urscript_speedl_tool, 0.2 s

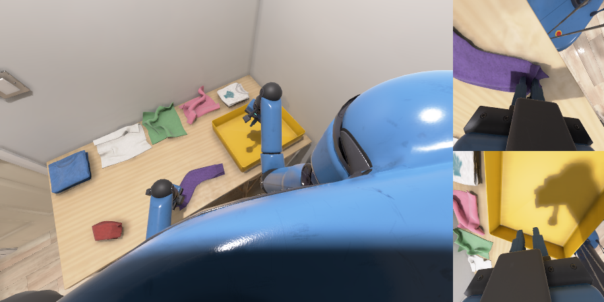R 113 679 496, -21 97 15, 80 26 -55, 20. L -227 835 153, 0 100 0, -32 0 -95, 13. Base. Camera 851, 0 89 45, 100 0 0

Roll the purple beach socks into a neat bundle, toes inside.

speedl(in_tool([0.000, 0.000, 0.000, 0.00, 0.00, 0.00]), a=5) # right
rq_move(201) # right
speedl(in_tool([0.000, 0.000, 0.000, 0.01, 0.00, 0.00]), a=5) # left
rq_move(224) # left
set_base([0.000, 0.000, 0.00])
